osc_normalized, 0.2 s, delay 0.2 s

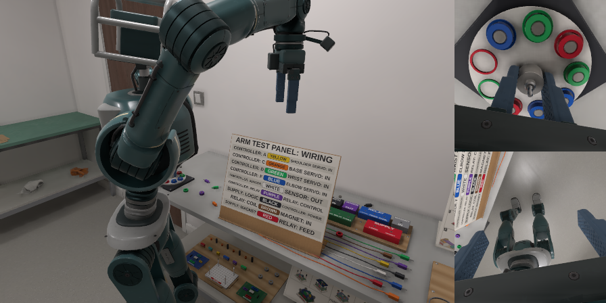R 393 -138 556, 0 0 -100, 0 -100 0, 110. L -17 529 39, 0 0 -100, 100 -8 0, 29. Base. Camera 229 -815 701, 3 93 -37, 100 -4 0

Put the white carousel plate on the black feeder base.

[0.000, 0.000, 0.000, 0.000, 0.000, 0.000, -1.00, -0.001, 0.004, 0.003, 0.000, 0.000, 0.000, 0.24, 0.000, 0.000, 0.000]
